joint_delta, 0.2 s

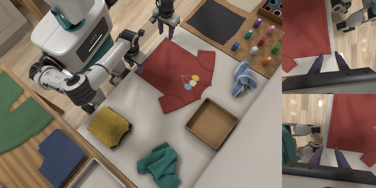R joints 120 3 -104 107 -63 72 13, 313 48 52, 0 0 -100, 99 -14 0, 51. L joints 132 68 -123 127 -74 87 -43, 346 290 52, 0 0 -100, -99 13 0, 50. Torso joints 218. Base. Camera 692 -330 1065, -26 25 -93, 85 52 -10

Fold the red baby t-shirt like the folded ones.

R497500499501497498499500 L498500500500499499499500 B500500500
